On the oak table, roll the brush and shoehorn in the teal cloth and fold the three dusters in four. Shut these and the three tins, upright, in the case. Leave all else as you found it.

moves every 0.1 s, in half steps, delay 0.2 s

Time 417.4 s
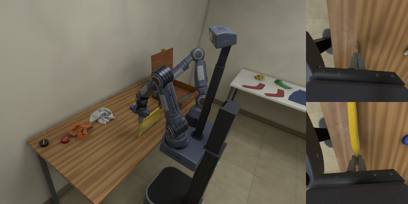C534 R533722563500600500418500557008e586609580 L497723511500600499418500557002e520606467

R477518516498500497500 L477518516499500498500
R480516517497500495500 L479516515498500497500
R479516515495502496500 L479516515497500495500
R479516515496500498500 L479516515495500496500
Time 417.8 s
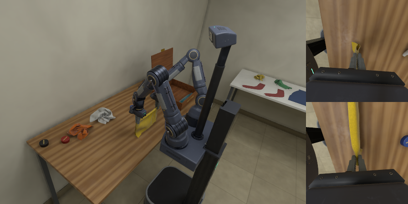C534 R528726567502600499418502557008e581612582 L492727515501600499418501557002e516608471

R479516515498500497500 L479516515495500496500
R480516514497500495500 L480516514497500495500
R482518513496500493500 L482518513497500495500
R482520513496500493500 L482520513496500493500
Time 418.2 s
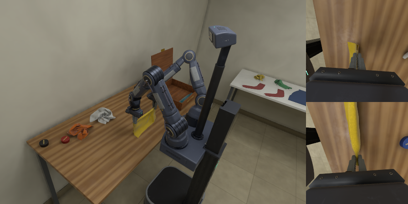C534 R524730570505600497418506557008e575616585 L487731518505600496418506557002e510612477

R482520513497500495500 L482520513496500493500
R484520512495500496500 L482520513496500493500
R484522512494500494500 L482522513496500493500
R484522512496502493500 L484522512494500494500
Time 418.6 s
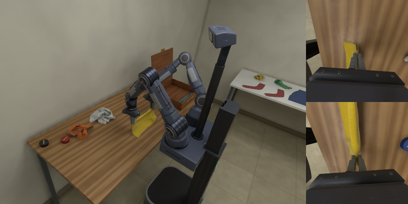C534 R519734573510599494418512557008e569622587 L483735521510599493418512556002e505616482

R484524512496502493500 L483522510494500494500e479528531
R484522512496500493500 L483522510497500495500
R484524512496500493500 L484522512496500493500
R485522511496500493500 L485522511496500493500
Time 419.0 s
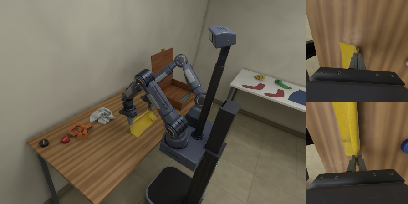C534 R515739576515598490420518557008e564628590 L479740524515598489419518556002e499622488

R485522511494500494500 L485524511496500493500
R485524511494500494500 L485524511493500492500
R485524511495500491500 L485522511493500492500
R485524511495500491500 L485524511495500491500
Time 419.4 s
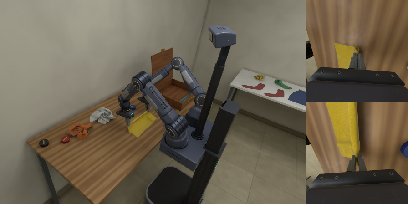C534 R512744578520597486420524556008e559635593 L475745526520597486420524555002e495629493

R487522510496500493500 L486522508496500493500
R491520508497500495500 L490520506497500495500
R492514507497500495500 L491514505497500495500
R493510504 L495510503
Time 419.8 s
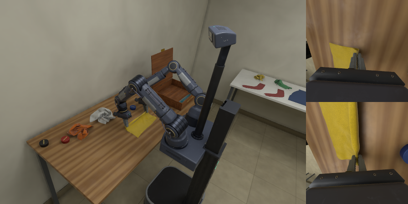C534 R508750581526595482422531554008e554643594 L472750529526595482422531554002e490637497

R498504501499500498500 L497504502
hold
L502498499498500501500
hold
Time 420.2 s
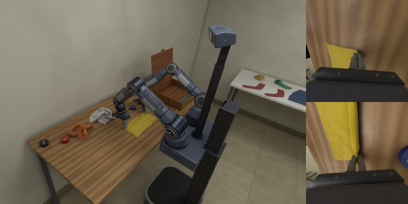C534 R507752582528594481423534554008e551647595 L470753530528594481423534554002e489641499

hold
R500498500500500500511 L502496499500500500512
R500496500500500500522 L502494499500500500523
R502494499 L502494499
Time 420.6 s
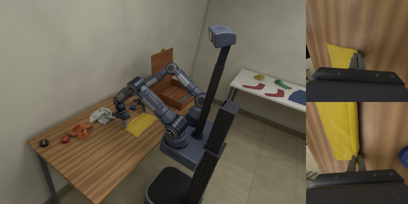C534 R507752582528594481423534554008e551647595 L470753530527594480422534553002e489641499

R502490499500500500527 L500492500500500500531
R497480502 L498480504
R491470508500500500521 L492470507500500500512
R489464509 L489464509
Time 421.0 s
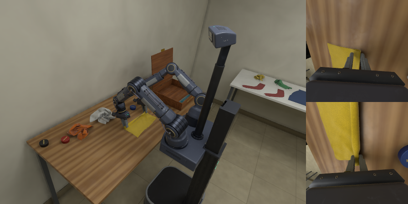C534 R507751582528594481423534554019e551647595 L470752530528594480422534553028e489640499

R490466506501500502510 L490466510500500500510
R490482494505500509500 L501480513506500506500
R490500483508500514509 L515498514510502513510
R493506476510500517500 L521506516512502516500
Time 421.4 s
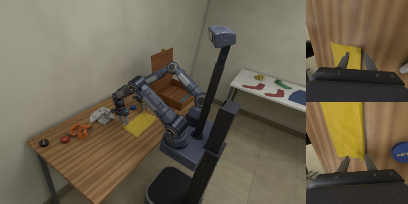C534 R504745584528594481423534554051e553645594 L468745532528594480422534553050e490638498

R492508475513500518510 L522506517513500518509
R490508476513500518500 L522506517513500518500
R490508476513500518510 L519506517513500518510
R491506477511500519500 L519506517512500516500
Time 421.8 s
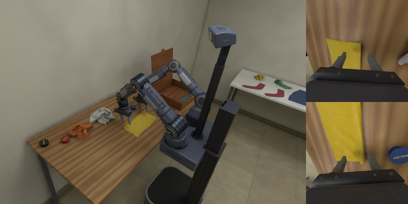C534 R502746579517598488420521556070e554640591 L471746535517598488420521556069e494633497

R491508477510500517500 L519506517512500516500
R495516484509500511500 L514514513509500511500
R498524489504500507500 L508522507504500507500
R497528495503500505500 L505528504503500505500
